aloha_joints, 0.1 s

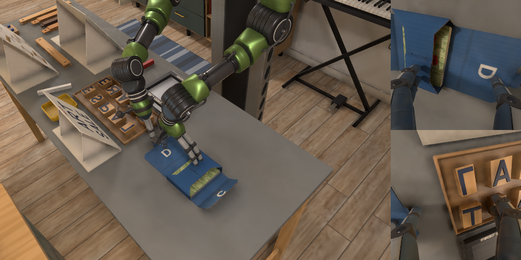R joints -12 -4 83 23 -66 118, 423 -135 33, -9 -22 -97, -37 -90 24, 126, tips 0 -75 145, 12 74 147, -12 73 147. L joints -22 7 71 26 -73 97, 462 53 33, 3 24 -97, -13 -96 -24, 126, tips 0 75 145, 12 -74 147, -12 -74 147. Torso joints 819. Base. Camera 970 446 845, -56 -37 -74, -51 86 -3
[-0.380, 0.125, 1.243, 0.461, -1.276, 1.701, 1.00, 0.000, 0.075, 0.145, 0.012, -0.074, 0.147, -0.012, -0.074, 0.147, -0.214, -0.063, 1.457, 0.402, -1.155, 2.061, 1.00, 0.000, -0.075, 0.145, 0.012, 0.074, 0.147, -0.012, 0.073, 0.147, 0.819, 0.000, 0.000, 0.000]

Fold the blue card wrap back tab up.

[-0.386, 0.128, 1.232, 0.446, -1.273, 1.707, 1.00, 0.000, 0.075, 0.146, 0.012, -0.074, 0.147, -0.012, -0.074, 0.147, -0.233, -0.053, 1.446, 0.398, -1.146, 2.078, 1.00, 0.000, -0.076, 0.145, 0.012, 0.074, 0.146, -0.012, 0.074, 0.147, 0.819, 0.000, 0.000, 0.000]
